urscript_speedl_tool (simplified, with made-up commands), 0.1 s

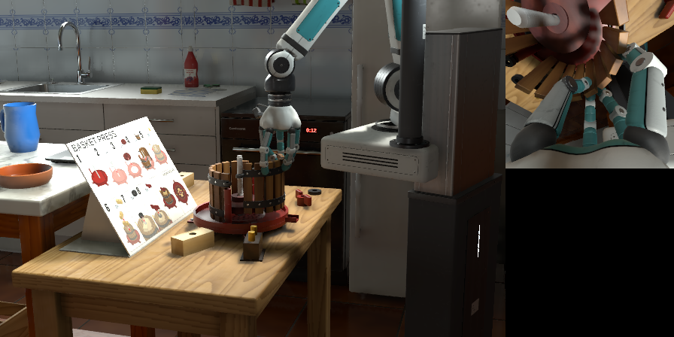R 64 400 1791, 0 100 0, 95 0 -31, 9, tips 0 -8 147, 67 -17 149, 7 13 151, -8 12 150, -65 -20 150. Base. Camera 578, 0 23 97, 100 2 0

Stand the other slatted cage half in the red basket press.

speedl(in_tool([0.003, -0.012, 0.027, -0.01, 0.00, -0.04]), a=5)
rq_move(255)
set_thumb([0.000, 0.000, 0.000])
set_index([0.000, 0.000, 0.000])
set_middle([0.000, 0.000, 0.000])
set_ring([0.000, 0.000, 0.000])
set_little([0.000, 0.000, 0.000])
set_base([0.000, 0.000, 0.00])
